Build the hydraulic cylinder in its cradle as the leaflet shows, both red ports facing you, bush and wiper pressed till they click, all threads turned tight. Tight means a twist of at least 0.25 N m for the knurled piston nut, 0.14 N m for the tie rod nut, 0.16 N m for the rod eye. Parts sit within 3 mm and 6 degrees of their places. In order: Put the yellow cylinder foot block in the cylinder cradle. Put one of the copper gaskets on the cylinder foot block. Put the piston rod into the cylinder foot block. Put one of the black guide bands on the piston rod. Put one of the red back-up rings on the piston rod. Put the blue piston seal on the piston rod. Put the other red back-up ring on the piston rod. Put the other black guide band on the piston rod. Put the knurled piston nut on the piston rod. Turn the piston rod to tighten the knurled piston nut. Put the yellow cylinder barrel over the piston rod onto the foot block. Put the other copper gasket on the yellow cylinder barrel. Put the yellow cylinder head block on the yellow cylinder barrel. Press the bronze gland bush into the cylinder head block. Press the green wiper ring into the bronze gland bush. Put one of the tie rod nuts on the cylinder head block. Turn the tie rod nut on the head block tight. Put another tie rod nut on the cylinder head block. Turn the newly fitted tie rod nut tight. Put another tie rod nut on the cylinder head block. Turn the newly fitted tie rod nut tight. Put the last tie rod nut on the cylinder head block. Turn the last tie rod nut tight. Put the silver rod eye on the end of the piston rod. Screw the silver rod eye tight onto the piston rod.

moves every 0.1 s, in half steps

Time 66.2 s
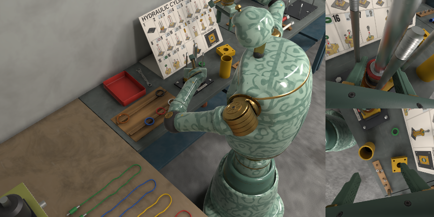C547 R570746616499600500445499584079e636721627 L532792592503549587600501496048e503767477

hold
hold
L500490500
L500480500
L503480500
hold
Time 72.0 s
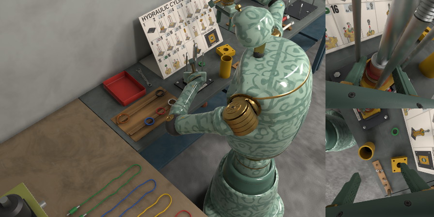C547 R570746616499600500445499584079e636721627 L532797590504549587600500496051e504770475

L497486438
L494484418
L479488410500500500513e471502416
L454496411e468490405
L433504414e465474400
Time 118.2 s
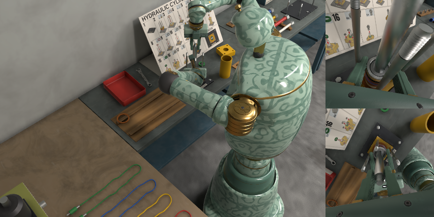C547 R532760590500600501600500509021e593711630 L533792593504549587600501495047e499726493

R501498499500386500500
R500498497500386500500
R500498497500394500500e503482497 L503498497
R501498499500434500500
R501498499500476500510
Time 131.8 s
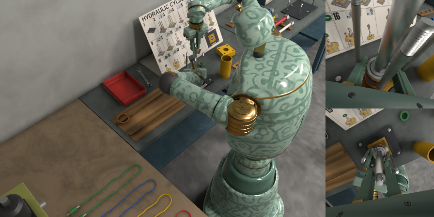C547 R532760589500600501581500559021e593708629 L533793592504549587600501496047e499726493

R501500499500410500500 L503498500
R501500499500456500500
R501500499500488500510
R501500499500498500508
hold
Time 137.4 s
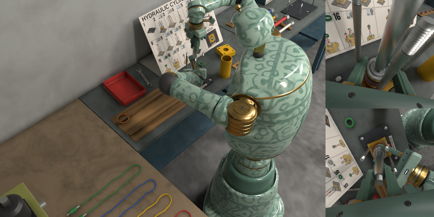C547 R532760589500600501564501423021e592712630 L532793592504549587600501496047e499727492

R501498499499386501500
R499498499500384500500
R499498499500384500500
R501498499499384499500
R501498499499384499500
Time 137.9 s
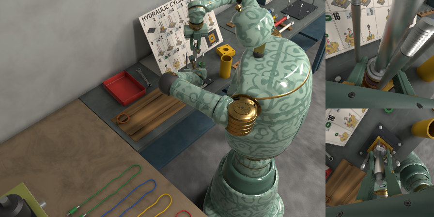C547 R532760589500600501598500520021e592709629 L533793592504549587600500496047e499727493

R500498500500384500500 L501506499
R499498499500392500500e503484497 L503512497
R501498499500428500500 L504514496499508501500
R500498500500466500500 L506514497497512500500
R497498500500486500500 L506514497496512502500
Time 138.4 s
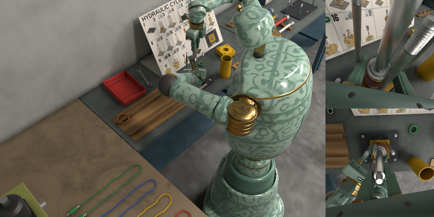C547 R532760589500600501558499581021e593707629 L532793593506547588600501492047e498728491

R499498499500490500500 L506514497496512502500
L506514497496510502500
hold
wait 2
R499498499500498500500
L506506497497502500500
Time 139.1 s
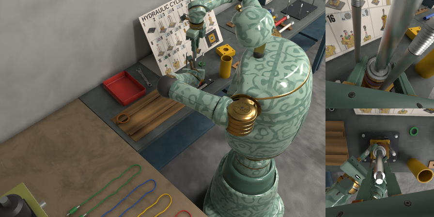C547 R532760589500600501555499584021e593707629 L532793593510547588599501488047e498729491

L507498498500500500500
L507496498
L507496498500502500510
L506496500500502500505
L501496496
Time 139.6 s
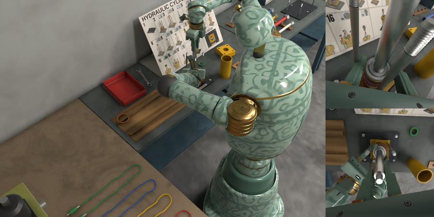C547 R532760589501600501554499584021e593706629 L533793593511547587599500488052e498728491

L500494473499498501500
L496490445499494501500
L492484420497492500500
L479482407497492500528
L447496416494494500500
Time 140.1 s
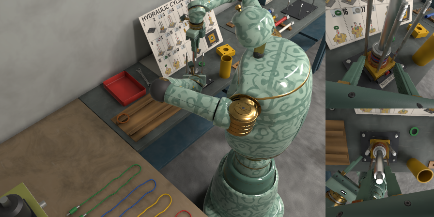C547 R532760589500600501554499584021e593707629 L530790575505549587600500494072e491724481

L414508429492496500500
L393514436484498499500
L386516441480500501500
L384518442477500501500
L383520441475500501500
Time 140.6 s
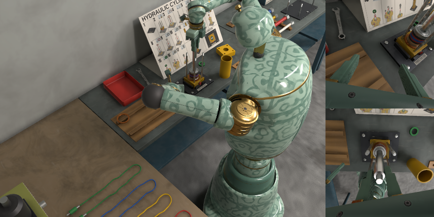C547 R532760589501600501554499584021e593707629 L500794558504563578600500495080e485714463

L386518441476500502500
L386518441477498501500
L386518441476498500500
L386518441475500501500
L387518442476500502500
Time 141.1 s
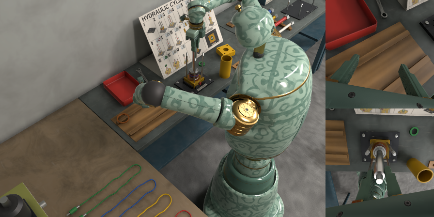C547 R532760589501600501554499584021e593706629 L468799541503579562600500495080e486706458

L387518442476500502500
L389518441477500501500
L393518442477498501500e491548495
L417512454482498502500e491546498
L445508468487498502500e496534502
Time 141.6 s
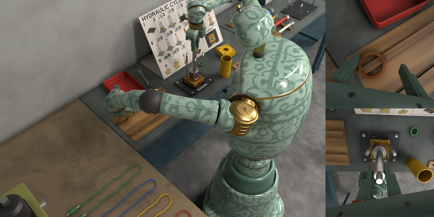C547 R532760589501600501554499584021e593706629 L442803527502589546600500496080e484716458

L473504486e497520506
Le499508501
hold
hold
R500498500500500500515
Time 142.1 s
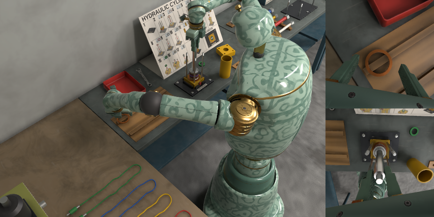C547 R532760589501600501554499584021e593706629 L439803526502590544600500496080e483718458

hold
hold
hold
R500496500
R500472500
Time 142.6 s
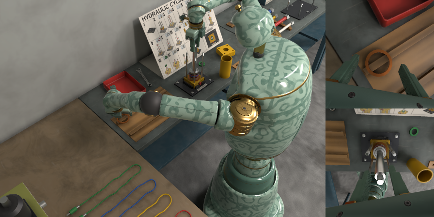C547 R532759589501600501554499584036e593706629 L439803526502590544600500496080e483718458

R508452500499502501500
R541466500494514500500
R575496501487528499500
R595534506477544495500
R601564511473558491540
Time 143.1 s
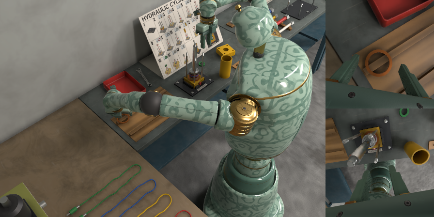C547 R548758590501599488574508567039e608711631 L440803526502590545600500496080e483718458

R598576520470562486540
R595574530468562484524
R588572543471560481500
R580568549474556478500
R561554543479544481500
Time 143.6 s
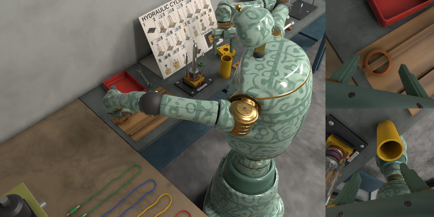C547 R572778601502592460599504514078e642728625 L440803526502590545600500496080e483718458

R539536531485528486500e537518477
R519518515493514493500e515514489
R506506505
R501500501501500499500
hold
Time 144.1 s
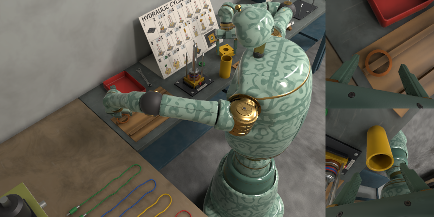C547 R576782604502590456600500505078e647731622 L439803526502590544600500496080e483718458

R501502499
R504516493
R507530487
R505530488503500500500
R503522494
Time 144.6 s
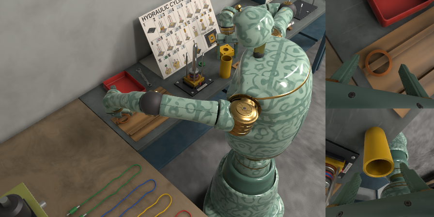C547 R577788602502590457600500505078e648731621 L440803526502590544600500496080e483718458

R500510497500500500500
R501502499
hold
hold
R500500500500500500460
R500500500500500500460
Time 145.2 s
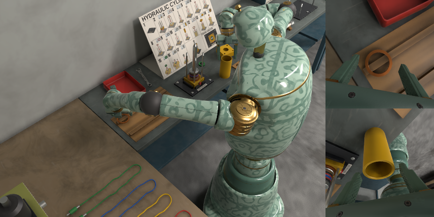C547 R577789602502590456600500505060e648731621 L439803526502590544600500496080e483718458

R501500499500500500460
R501500499500500500490
R501500499500500500490
R501500499500500500490
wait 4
R501474499
R499446499
R484412494500504500500
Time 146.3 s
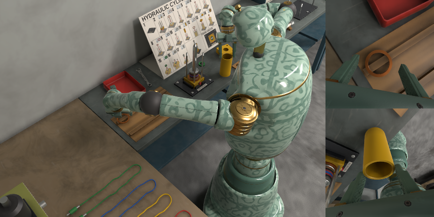C547 R577784602503590457600499505059e648730621 L439803526502590544600500496080e483718458

R467388489500510500500
R454380485500522503500
R447384481500534503500
R447386481499538501500
R445386482499538501500
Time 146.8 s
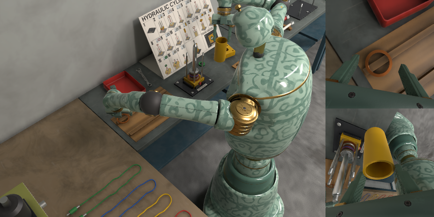C547 R564753598492590457598500481059e638725627 L439803526502590544600500496080e483718458

R445388482500538500500
R445388482501540501500
R445390482500540503500e444446508
R441396481499540501500e441440505
R423422478500542500500e431440501
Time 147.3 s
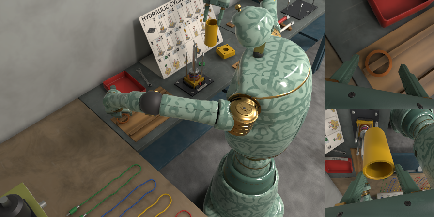C547 R549724593477590463584500446059e622712630 L440803526502590544600500496080e483718458

R407454471500540500500e426446497
R418478474500530503500
R444492481500520503500
R474498493499510501500
hold
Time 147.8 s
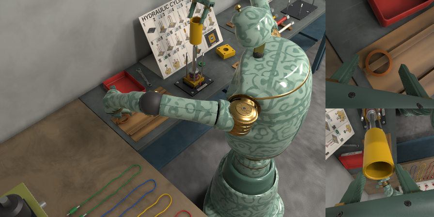C547 R530719588468590470569500427059e607703629 L439803526502590544600500496080e483718458

hold
hold
hold
hold
R503512500501502501500
R503532500
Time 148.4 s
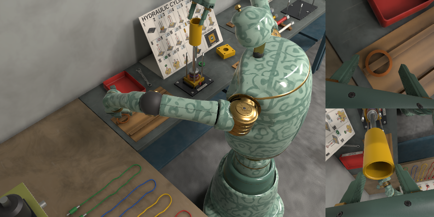C547 R530721588467590471568501427059e608704630 L439803526502590544600500496080e483718458

R503558500500502503500
R501578501
R501592501
R503596500
R503596500501500499500
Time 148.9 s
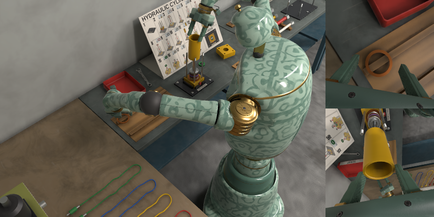C547 R530746588466589471568502427059e613714632 L439803526502590544600500496080e483718458

R503592500
R503574500
R503552500
R503524500
hold
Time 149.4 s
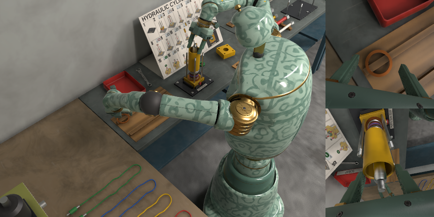C547 R530762588467590471568502427059e616720632 L439803526502590544600500496080e483718458

hold
hold
R504504498
R504516498
R504520498
R501518499
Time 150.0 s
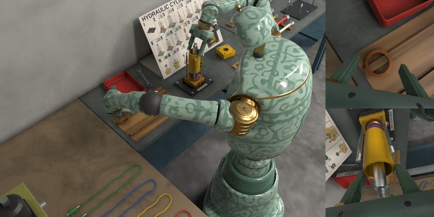C547 R531766588467590471568502427059e616721632 L439803526502590544600500496080e483718458

R501520499
R503524500
R503528503
R503530503
R503524500e504498501
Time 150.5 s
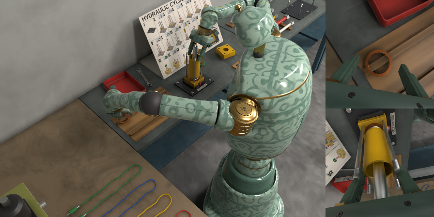C547 R531774588467590471568501427059e616723632 L439803526502590544600500496080e483718458

R503516500
R503504500
hold
hold
hold
Le495518485
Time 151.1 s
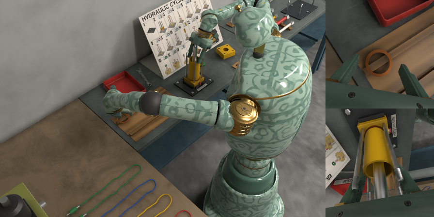C547 R531777588467590471568502427059e616723632 L439803526502590544600500496080e483718458

Le493530472
L501500499500500500500e495532473
Le496532478
Le496534478
L500496500e498536479
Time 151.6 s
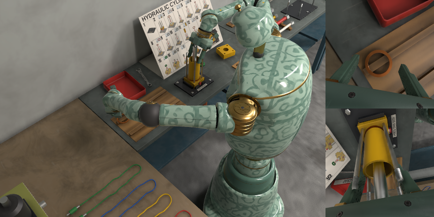C547 R531777588467590471568502427059e616722632 L439804526502590544600500497080e482727451

Le501538482
Le502540483
Le504540487
Le504538490
hold
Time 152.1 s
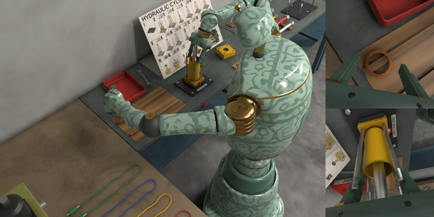C547 R531777588467590471568502427059e616722632 L439803526502590544600500497080e483737447

hold
R501494501499500501500
hold
hold
R501500499500500500510 L504518504500502503500
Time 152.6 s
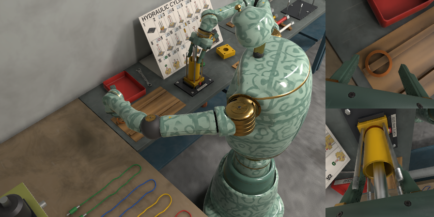C547 R531777588467590471568501427059e617722632 L439804526502590544600500497080e483738447

R501496499500500500509 L506536508
R503472500 L503538508
R503444500 L502526507
R501410499
R503392500500500500534 L500502500501500501477
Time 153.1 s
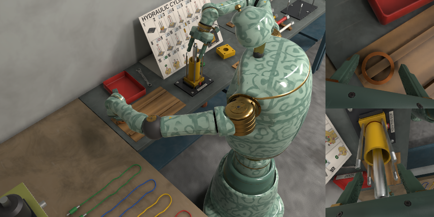C547 R531765588466590471568502426068e617720632 L440811528501590544600501496080e484742450

R516406512
R530440530500500497500
R548500555502504491500
R561552573507508487500
R568574582509508484500 L503498500500500500491
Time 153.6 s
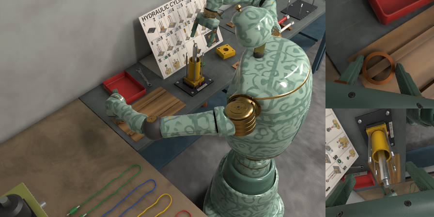C547 R541757599470592474565500424102e626721630 L440811528501589545600501496063e484742449

R570578583511510483500
R570578583511512483500
R571578582511512483500
R571576582511510483500 L500498500
R570576583511510483500e535514480
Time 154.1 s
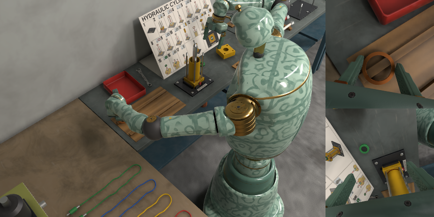C547 R559778622483597485558497418102e641727625 L440811528501589545600501496063e484742449

R570578583513512482500e528514485
R570578583513512482500e522510488 Le499502499
R568574582512512484500e515502489
R567570578514510485500e510500495
R555558561511508488500e506500497
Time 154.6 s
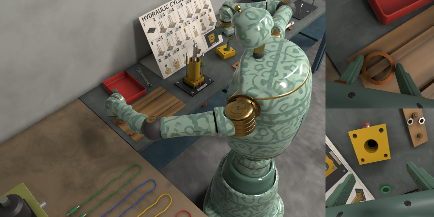C547 R578798644496600496549499413102e647729622 L440811528501589545600501496063e484743449

R537540542508506491500e501502499 Le501500501
R518520522
hold
R503500500
hold
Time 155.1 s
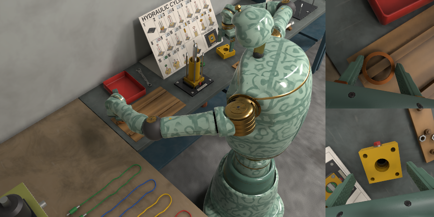C547 R583803650500600500547500411102e647729622 L440811528501589545600501496063e484743449

L500494500
L501472501
L509448505
L538434524500504500500
L570430545499508499500
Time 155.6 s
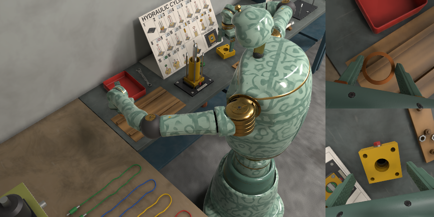C547 R583803650500600500547500411102e647729622 L445800532501589545600501494063e483737447

L587432556499514499500
L590434559500520500500
L592434560501524499500
L592432560501526499500
L593432561501526499500
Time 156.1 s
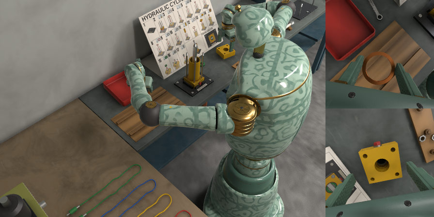C547 R583803650500600500547500411102e647729622 L470782548510589543597501474063e482727453

L592434560500524500500
L590434559500524500500
L590432559501524499500
L590434559501524499500
L590434559500524500500
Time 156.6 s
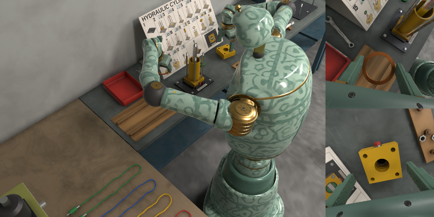C547 R583803650500600500547500411102e647729622 L495764565520590540588501453063e486717468

L590434559500524500500
L590434559503524500500
L590434559503524500500
L592440560500524500500
L595458563500524500500
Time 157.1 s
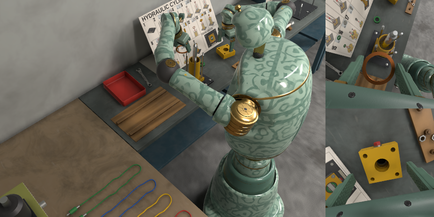C547 R583803650500600500547500411102e647729622 L520748581529590534575501434063e499707488

L596476561503524500500
L577488549503518500500
L549496532501512501500
L525500515
L507500504
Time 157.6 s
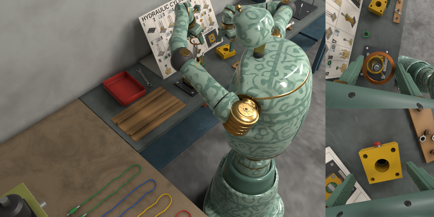C547 R583803650500600500547500412102e647729622 L535746591532590530566502425063e512706502

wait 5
L499500499
hold
hold
hold
L501514496500498500500
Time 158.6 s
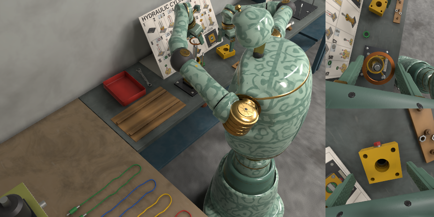C547 R583803650500600500547500411102e647729622 L535746591532590531566502425063e512706502

L501532496499496501500
L501550496
L500562497
L500574497
L500580497
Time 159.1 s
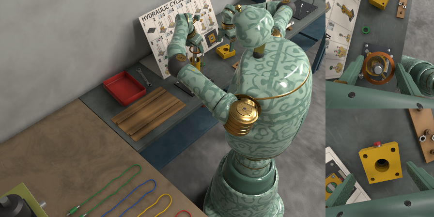C547 R583803650500600500547500411102e647729622 L535761590531590531568502426063e509714501

L501568499
L501548499
L501524499
L501506499
hold
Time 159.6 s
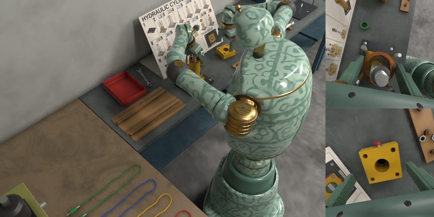C547 R583803650500600500547500411102e647729622 L535772590531590531568502426063e508720501

hold
L500506500
L500516500
L500516500
L499512499
L499510499
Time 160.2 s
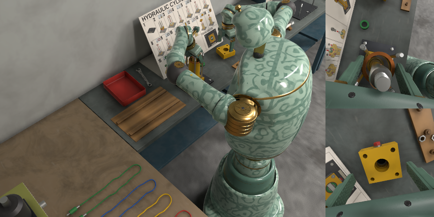C547 R583803650500600500547500412102e647729622 L535774591531590532567503426063e508722501

hold
hold
R506520497 L499510499496500499510
R511538494503500500500 L499506499496500499509
R508538497 L499492499
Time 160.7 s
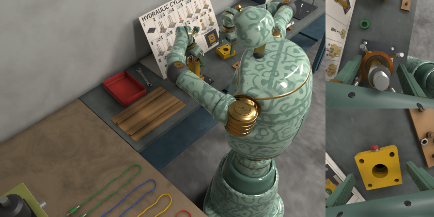C547 R584809649500600501547501412102e647729622 L535774590531590531567502426072e508722501

R503528500 L500468500
R501514499 L500434500
R501502499500500500460 L501412499
R501498499500500500460 L501406499
R500498500500500500460 L501410499
